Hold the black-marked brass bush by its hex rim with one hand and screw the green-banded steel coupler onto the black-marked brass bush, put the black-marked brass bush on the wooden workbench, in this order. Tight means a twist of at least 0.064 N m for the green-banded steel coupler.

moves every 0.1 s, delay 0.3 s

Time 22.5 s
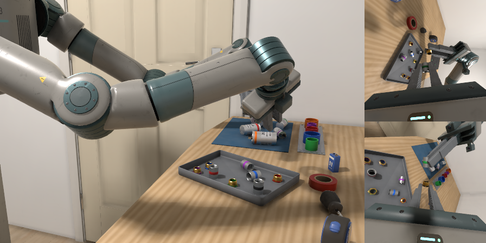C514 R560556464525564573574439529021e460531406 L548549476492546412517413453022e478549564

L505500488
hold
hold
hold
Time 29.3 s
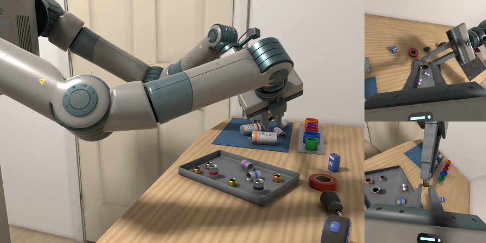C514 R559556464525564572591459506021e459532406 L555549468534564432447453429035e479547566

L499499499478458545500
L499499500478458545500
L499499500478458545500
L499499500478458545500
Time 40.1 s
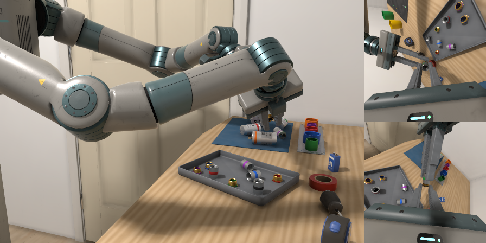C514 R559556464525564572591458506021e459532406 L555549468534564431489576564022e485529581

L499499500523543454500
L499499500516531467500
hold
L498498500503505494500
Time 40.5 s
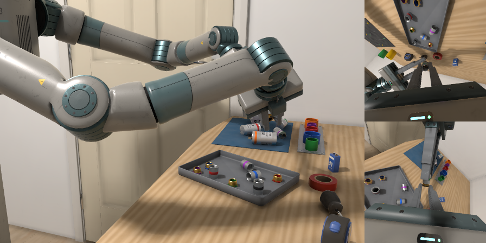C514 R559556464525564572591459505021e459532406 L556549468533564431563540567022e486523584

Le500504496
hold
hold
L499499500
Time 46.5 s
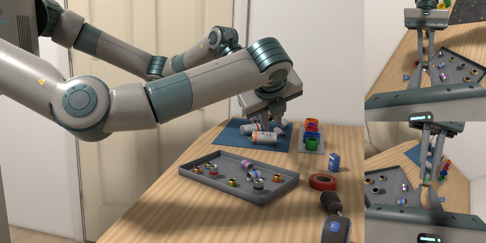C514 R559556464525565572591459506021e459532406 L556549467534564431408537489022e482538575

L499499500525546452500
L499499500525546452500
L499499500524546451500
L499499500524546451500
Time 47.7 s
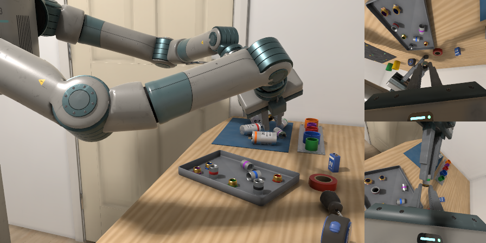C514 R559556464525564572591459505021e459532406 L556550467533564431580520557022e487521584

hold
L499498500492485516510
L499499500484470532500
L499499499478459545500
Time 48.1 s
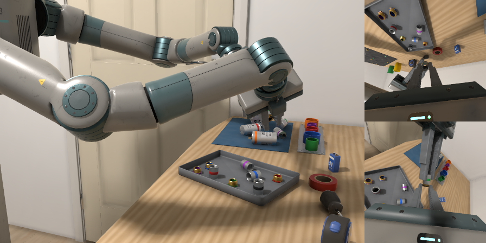C514 R559556464525564572591459506021e459532406 L556550467534564431582517555022e487521585

L498500499476456548500
L499499499476455549500e497519488
L499499500476454549500
L499498500476454549500
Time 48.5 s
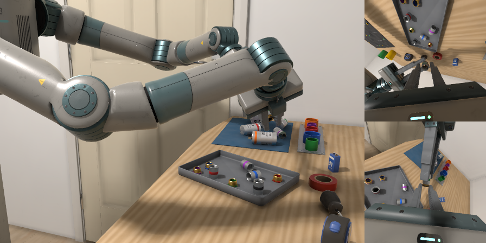C514 R559556464525565572591459506021e459532406 L556550468533564431548552571032e487523584

L498499500476454548500
L498499499476454548500
L498499500476454549500
L499498500476454549500
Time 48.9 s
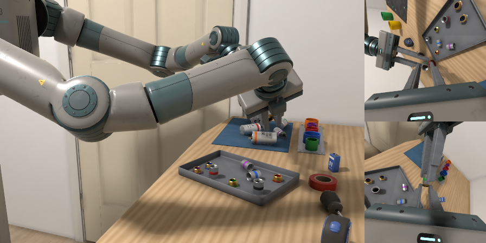C514 R559556464525564572591459506021e459532406 L556549468533564431472577558032e485529581

L499499499476454549500e494520483
L499499500476454548500
L499500499476454548500
L499499500476454548500
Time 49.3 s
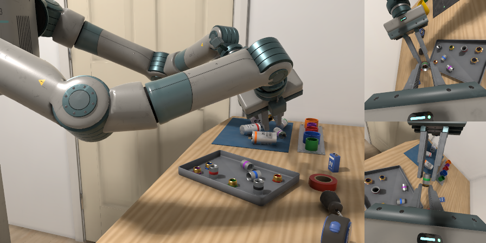C514 R559556464525564572591459506021e459532406 L555549468533564431414551506032e484535577

L499499499476454549500
L499499500476454549500
L499499500476454549500
L499499500476454548500e492519474
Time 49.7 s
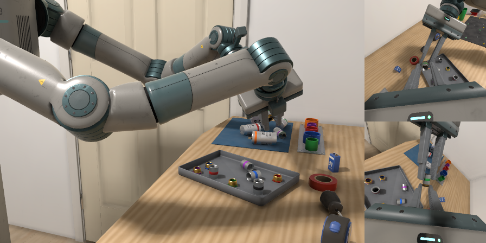C514 R559556464525564572591458506021e459532406 L556549467533564431413492451032e482541572

L499499500476454548500
L499499499476454549500
L499499500476454549500
L499499500476454549500
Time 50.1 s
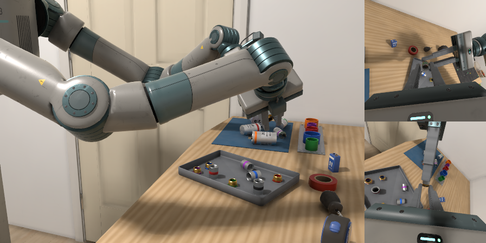C514 R559556464525564572591459506021e459532406 L556549468533564430470437428032e479547566

L499499500477454549500
L498499499477454549500e490512463
L498499499477454549500
L498499500476454548500
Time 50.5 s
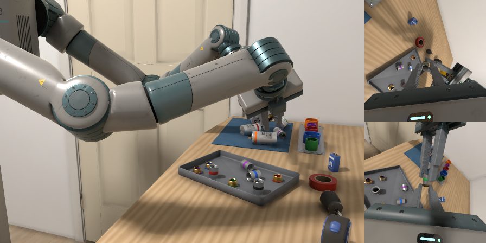C514 R559556464525564572591459506021e459532406 L556549467533564430546425453032e476553556

L499499500476454548500
L499499500476454549500
L499499500478457546500
L499499500485469533500
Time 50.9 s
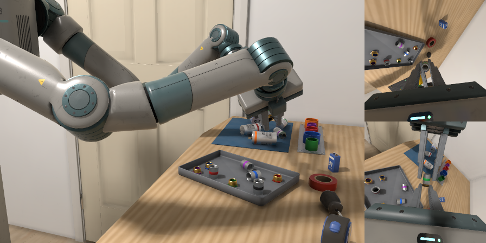C514 R559556464525564572591458506021e459532406 L555549467533564431592462509032e472557544

L499500500493486515487
L499499500505509490500e503498506
L499499501515528470500
L499499501522541456500
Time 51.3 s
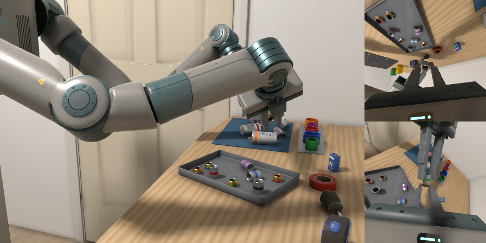C514 R559556464525564572591458506021e459532406 L555550467533564431584514553032e468559532

L499498501524545452500
L499499501524546451496
L499498500524546451500
L499499500524546451500e511488533
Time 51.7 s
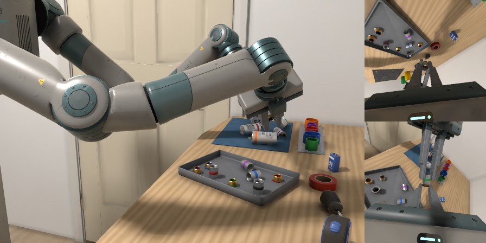C514 R559556464525564572591459506021e459532406 L556550467533564431594478525022e470558538

L499499500524546451500
L499499500524546451500
L499499500524546451500
L499499501524545451500
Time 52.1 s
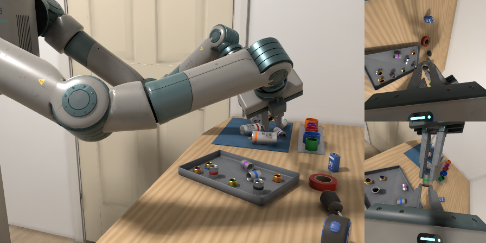C514 R559556464525564572591459506021e459532406 L556550467533564431563430466022e474555551

L499499501524545451500
L499499500524545451500
L499498500524546451500e508483518
L499499500524546451500
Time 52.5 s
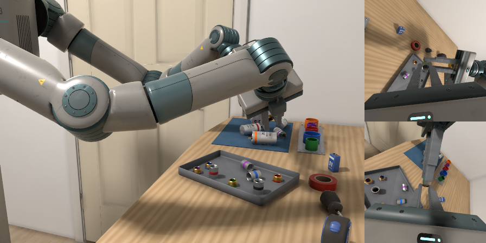C514 R559556464525564572591458506021e459532406 L556550467533564431490429430022e478550561

L498499500524546451500
L498499500524546451500
L498499500524546451500
L499498500525546451500
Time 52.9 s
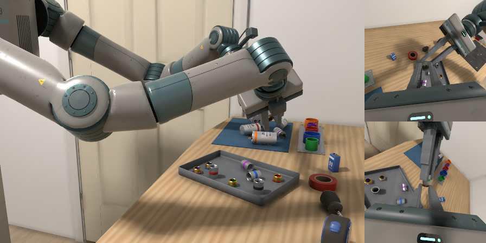C514 R559556464525565572591459506021e459532406 L556550467533564431424475440022e480544569

L499499500525546451500
L499499500525546452500
L499499500524546452500
L498499500524546452500
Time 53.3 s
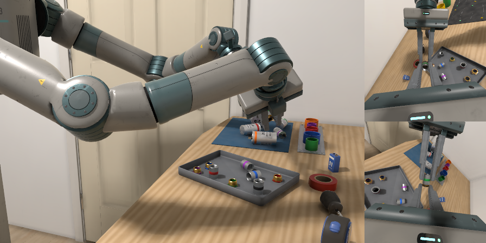C514 R559556464525564572591459506021e459532406 L556550467534564431408538490022e482538575

L499499500524546451500
L498499500525546451500
L499498500525546451500
L499499500525545451500
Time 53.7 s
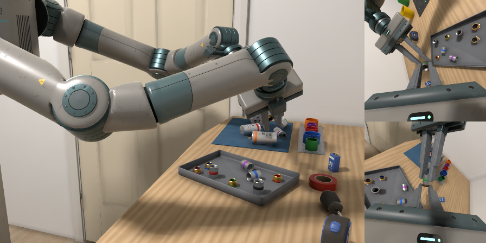C514 R559556464525565572591459506021e459532406 L556550467533564431452575546022e485531579

L499499500524546451500
L499499500524546451500
L499498500523543454500
L498498500517531467500
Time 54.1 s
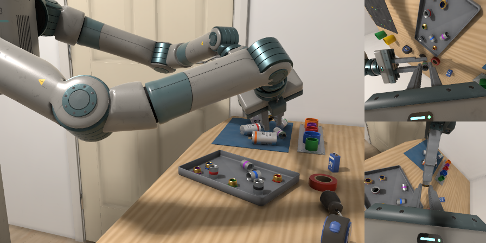C514 R559556464525565572591459506021e459532406 L556550467533564431529563572022e486525582

L498498500
hold
hold
hold
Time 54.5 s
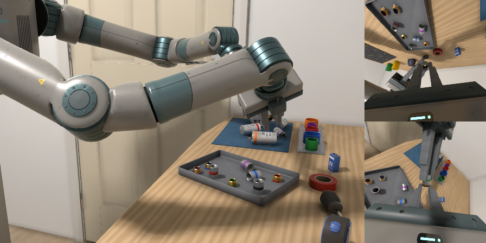C514 R559556464525564572591459506021e459532406 L556550467533564431580520557022e487520584

L499499500492485516510e499510494
L499499500484470532500
L499500499478458545500
L498499499476455548500
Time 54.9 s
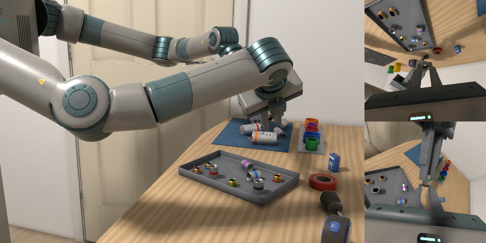C514 R559556464525564572591459506021e459532406 L556550467533564431581517556027e487520584

L498499499476455548500
L498499500476454548500
L499499500476454548500
L499499500475454549500
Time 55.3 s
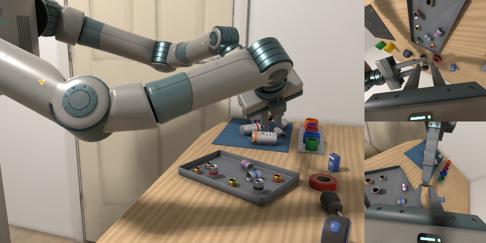C514 R559556464525564572591459506021e459532406 L556550467533564431530562572032e486525582

L499499499475454549500
L499499500475454549500
L499498500476454548500
L498499500476454548500
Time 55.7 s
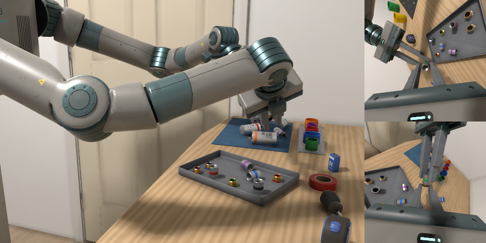C514 R559556464525564572591458506021e459532406 L556550467533564431453575547032e485530580

L499499500476454548500
L499499499476454549500e494520480
L499499499476454549500
L499499500476454549500
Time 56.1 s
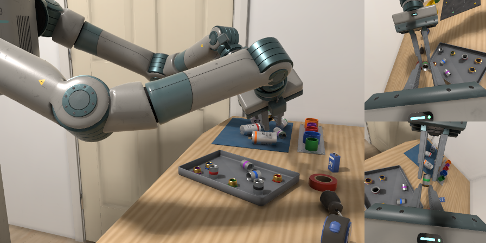C514 R559556464525564572591459506021e459532406 L556550467533564431408538491032e483536577

L499499500476454548500
L499499500476454548500
L499499500476454548500
L499499499476454549500
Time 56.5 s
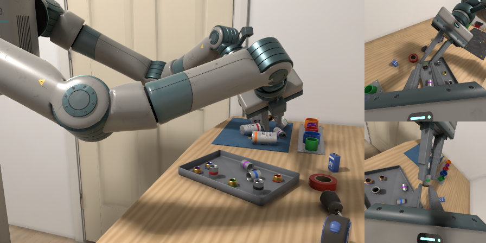C514 R559556464525564572591459506021e459532406 L556550467533564431423476441032e481542571

L499499500476454549500e491518471
L498499500476454549500
L498499500476454548500
L498499500476454548500
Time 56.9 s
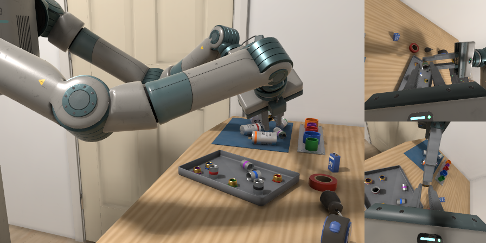C514 R559556464525564572591459506021e459532406 L556550467533564431489430430032e479548564

L499499499476454548500
L499500500476454549500
L499499499476455549500
L499499500476455549500e490506459
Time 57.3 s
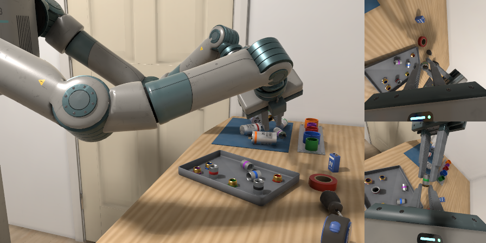C514 R559556464525564572591459506021e459532406 L556550467533564431562430465032e475554554

L499499500477455549500
L499499500478457546500
L499499500485469533500
L499499500493485515487
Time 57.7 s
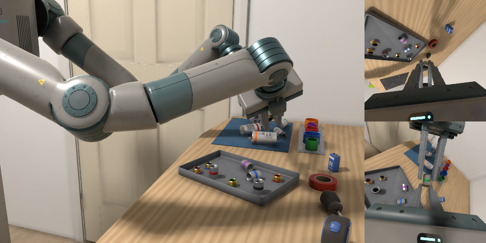C514 R559556464525564572591458506021e459532406 L556550467533563430594477523032e471558542

L499499500506509490500
L499499501515528469500
L499499501522541456500
L499499501524545452496
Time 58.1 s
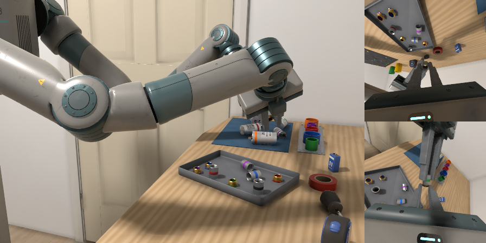C514 R559556464525564572591458506021e459532406 L556550467533564431583515553023e468559532

L499498501524546451500e512490536
L499499500524546451500
L499499500524546451500
L498499500524546451500
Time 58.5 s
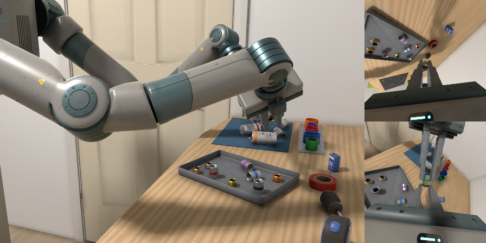C514 R559556464525564572591459506021e459532406 L556550467533564431592463510022e471558542

L499499501524546451500
L499499501524545451500
L499499500524545451500
L499499500524545451500e509484521
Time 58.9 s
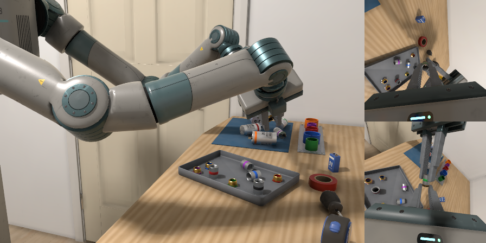C514 R559556464525564572591459506021e459532406 L556550467533564431547425453022e475554554

L499498500525546451500
L499499500525546451500
L499498500524546451500
L498499500524546452500
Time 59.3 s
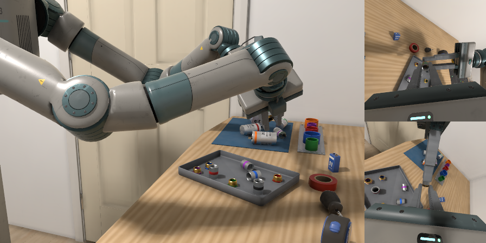C514 R559556464525564572591458506021e459532406 L556550467533564431471437428022e478548564

L498499500524546452500
L499499500524546451500
L499499500524546451500
L499499500524546451500
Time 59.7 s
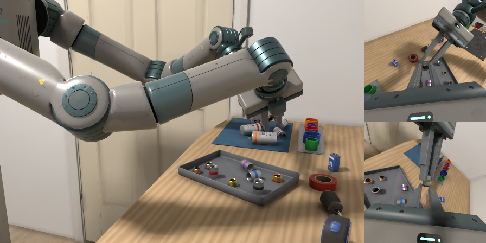C514 R559556464525565572591459506021e459532406 L556550467533564431414491450022e481542571

L498499500525546451500
L498499500525546451500
L499499500525546452500
L499499500524546452500
